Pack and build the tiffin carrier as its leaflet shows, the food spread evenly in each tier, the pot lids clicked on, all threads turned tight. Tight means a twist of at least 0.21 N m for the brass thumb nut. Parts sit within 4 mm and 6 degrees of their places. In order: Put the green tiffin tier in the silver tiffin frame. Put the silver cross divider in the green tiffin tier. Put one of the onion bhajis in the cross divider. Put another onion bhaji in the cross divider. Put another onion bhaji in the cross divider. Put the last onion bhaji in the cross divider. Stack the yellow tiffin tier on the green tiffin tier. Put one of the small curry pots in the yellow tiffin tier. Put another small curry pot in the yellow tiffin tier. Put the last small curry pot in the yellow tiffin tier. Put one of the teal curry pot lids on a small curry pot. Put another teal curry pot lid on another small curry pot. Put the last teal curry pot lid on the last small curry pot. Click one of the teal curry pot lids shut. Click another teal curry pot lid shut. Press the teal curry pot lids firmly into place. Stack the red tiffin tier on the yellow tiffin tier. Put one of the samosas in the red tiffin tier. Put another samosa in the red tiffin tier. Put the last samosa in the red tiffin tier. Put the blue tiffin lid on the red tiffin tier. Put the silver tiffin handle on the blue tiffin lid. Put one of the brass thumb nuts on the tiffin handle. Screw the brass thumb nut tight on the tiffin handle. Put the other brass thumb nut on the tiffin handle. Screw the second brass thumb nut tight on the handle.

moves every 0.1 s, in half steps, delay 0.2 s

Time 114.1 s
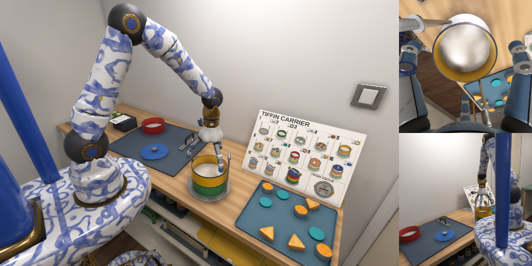C530 R510625414500600501600500494142t500413644i575543645m425543644e452508392

R500422500
R500454500
R500484500
hold
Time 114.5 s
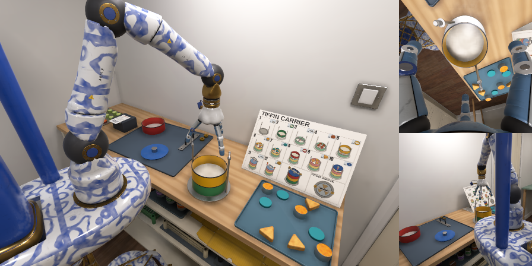C530 R510605414500600501600500494142t500413644i575543645m425543644e443503386

hold
hold
B502493500
B506480500
